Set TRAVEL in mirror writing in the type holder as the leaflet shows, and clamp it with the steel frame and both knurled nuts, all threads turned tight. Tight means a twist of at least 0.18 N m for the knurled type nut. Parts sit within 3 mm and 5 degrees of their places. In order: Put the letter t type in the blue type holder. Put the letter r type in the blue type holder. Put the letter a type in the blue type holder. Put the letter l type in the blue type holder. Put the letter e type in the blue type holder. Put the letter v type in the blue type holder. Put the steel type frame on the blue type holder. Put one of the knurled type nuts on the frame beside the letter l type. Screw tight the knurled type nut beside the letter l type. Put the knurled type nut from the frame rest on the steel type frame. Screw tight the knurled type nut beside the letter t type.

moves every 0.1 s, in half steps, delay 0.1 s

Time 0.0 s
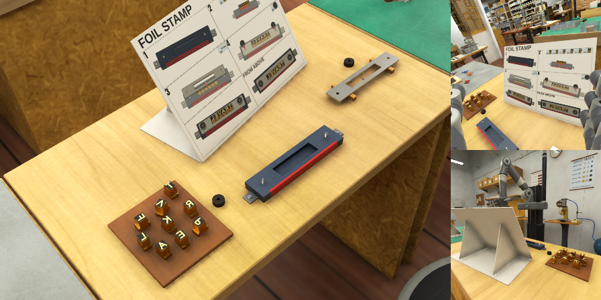C546 R572649500401515503507532594152t500408676i530590678m500590678r470590678e648541487

hold
Ri500503499r500503499
Ri500513494r500513494
Ri500520490r500520490
Ri500528483r500528483
Ri500522485r500522485
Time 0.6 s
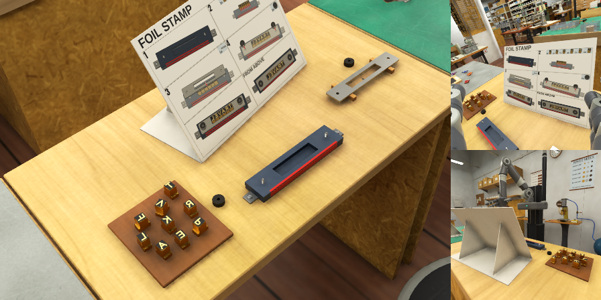C546 R572649500401515503507532594152t500408676i530610668m500590678r470610668e648541487

Ri500512491r500512491
Ri500506495r500506495
Ri500503497r500503497
Rt500501500m500499500
R496502495500498494500t500509500m500491500
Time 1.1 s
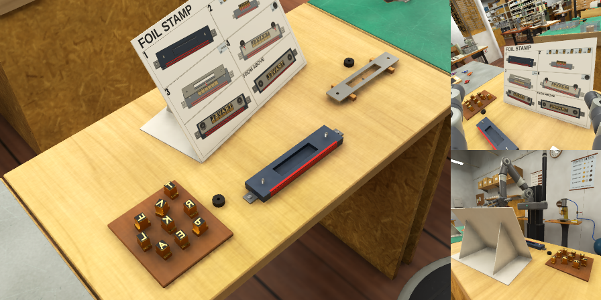C546 R572649500401515503507532594152t500407676i530622659m500590678r470622659e648541487

R488504489501496489500t500512500m500488500
R472506477503490476500t500511499m500489499
R459510464504482462500t500509499m500490499
R446514452505480451500t500508500m500489500
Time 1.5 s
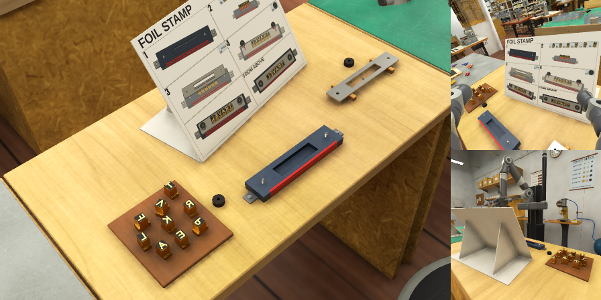C546 R567651496404528497506530595134t500420676i530621660m500577678r470621660e643534475

R438518446507480447500t500507500m500488500
R433520444510480447500t500507500m500489500
R437520448509482452500t500507500m500495500
R440518449509486458500t500507500m500496500
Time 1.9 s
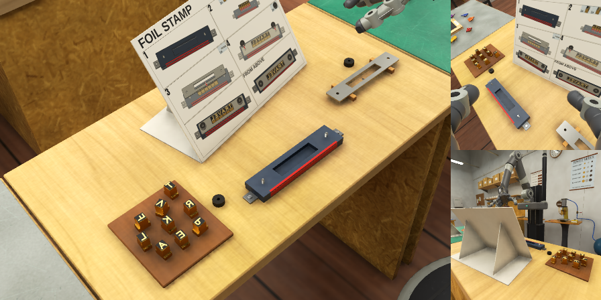C546 R554656484423561485500524597112t500428676i530621660m500563678r470621660e638527456

R440518449510488465500t500508500
R439520447510488468500t500499500m500494500
R439522447509488471500t500507501i500501499m500482500r500501499
R436524444509490474500t500503499i500504496m500501500r500504496
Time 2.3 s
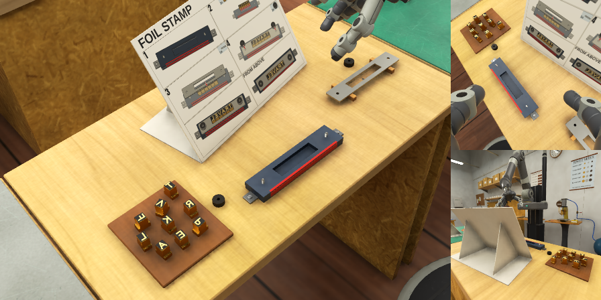C546 R541661473443580483496518598103t500433676i530621660m500559678r470621660e630528451

R435526440510490478500t500502499i500504496m500502500r500504496
R431528435510490481500t500502499m500509500e434522475
R425532430511492485500t500501500i500505496r500505496e429528469
R419534424511492491500
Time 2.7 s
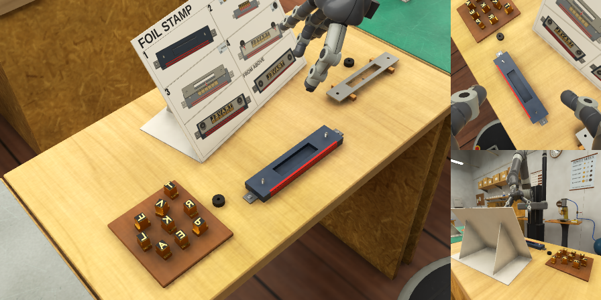C546 R526667459458589485490512599099t500436676i530620661m500559678r470620661e615533446

R418536420509494498500
R420538419508494506500
R421538420507494515500
R424538423505496522500
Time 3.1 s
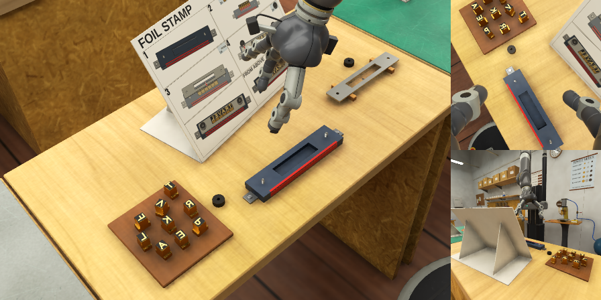C546 R507676442459590488484505599100t500437676i530625657m500560678r470625657e600542438

R436534434502496524500
R449530446501496526500
R454526455501498528500e470552597
R450526454497498534500e465574609
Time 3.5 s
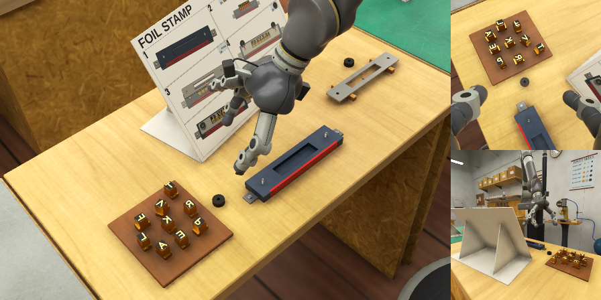C546 R493683427444582489480500598100t500437676i530625657m500560678r470625657e592551448

R446526449496496538500
R456520458495498534500
R474510475494498524500
R489504491496498514500
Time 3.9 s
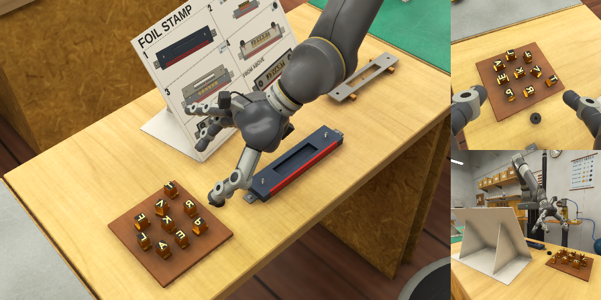C546 R482688417427567486478496598100t500437676i530625657m500560678r470625657e585568464

hold
hold
hold
hold
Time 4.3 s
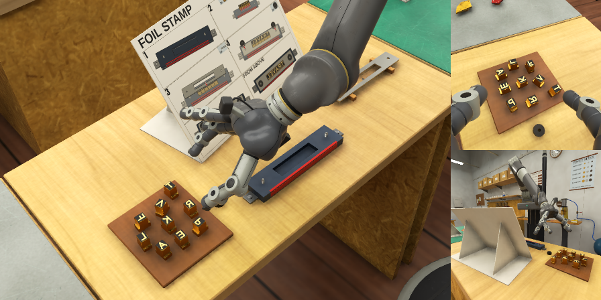C546 R481688416425564485478497597100t500437676i530625657m500560678r470625657e584570467

hold
hold
R503500503
hold
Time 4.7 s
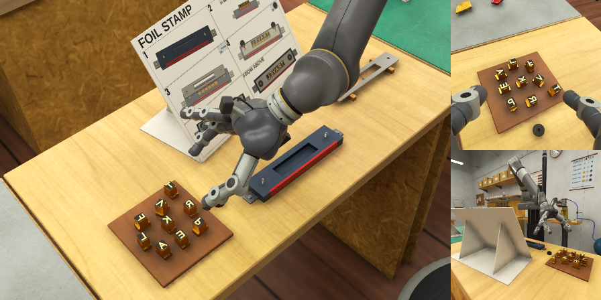C546 R481688417425564485478497597100t500437676i530625657m500560678r470625657e585570467

hold
hold
R494506505502496499500t500504500m500497500
R485514513502490496500t500513500m500489500
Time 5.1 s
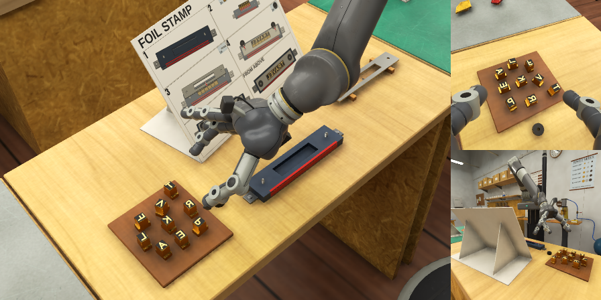C546 R481689417425564485477496597099t500438676i530625657m500560678r470625657e585570467

R470526526502480493500m500488500
R459538535502470490500m500488500
R449546541504462489500t500505500m500488500
R445550547507458489500t500507500m500488500
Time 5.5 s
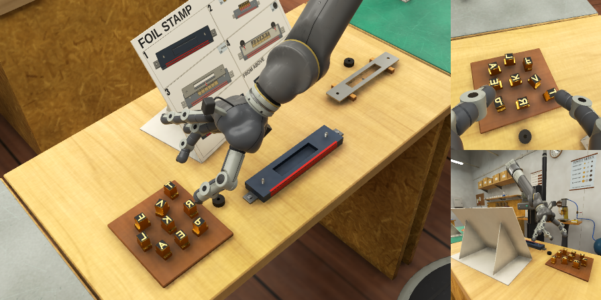C546 R472697424434570471457496590073t500449676i530625657m500546678r470625657e582580473

R447550546507460489500t500511500m500488500
R453544540507466489500t500512500m500488500
R467532529505476493500t500512500m500488500
R480518517503486497500t500512500m500489500
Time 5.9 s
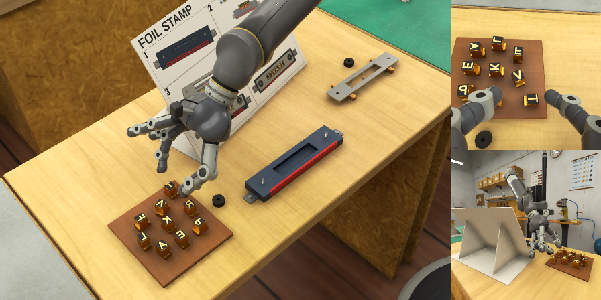C546 R462707432449576460435497576047t500461676i530625657m500531678r470625657e577597475

R492508509503494500500t500513500m500494500
R497500503503498500500t500503499i500499500m500496499r500499500
Rt500509497i500497503m500485495r500497503
Rt500502500i500500499m500498500r500500499
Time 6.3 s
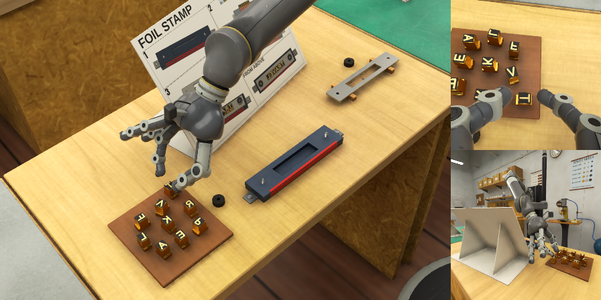C546 R461708433451577459432496574028t500470675i530624657m500522677r470624658e576599474

Rt500509498i500497503m500490497r500497503
Rt500500501i500500499m500506502r500500499
Rt500501501i500504496r500504496
Ri500505496r500505496
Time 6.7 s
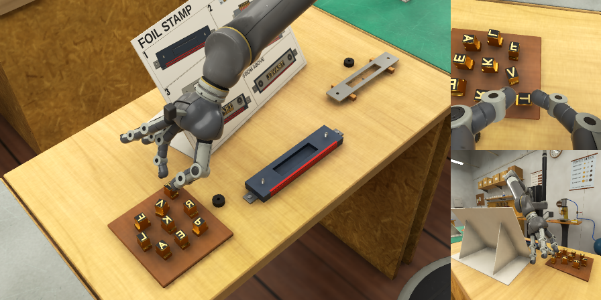C546 R461708433450577459433496574023t500474675i530620661m500520677r470620661e576599474

Ri500503497r500503497
Ri500504496r500504496
Ri500502498r500502498
hold
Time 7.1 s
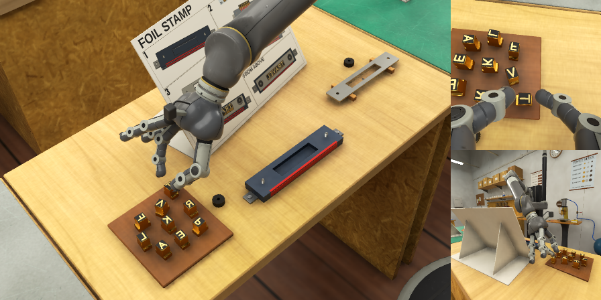C546 R461708433450577459433496574025t500474676i530625657m500523678r470625657e576599474

R500502500
R499506498
R500512497
R502520499497500500500
R501524502
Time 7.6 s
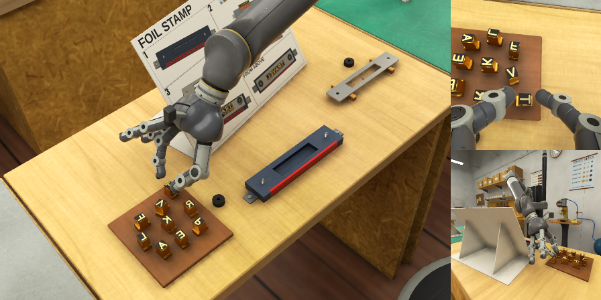C546 R461710432450577459433496574025t500474676i530625657m500523678r470625657e576601474

R501520502
R500514497
R499510498
hold
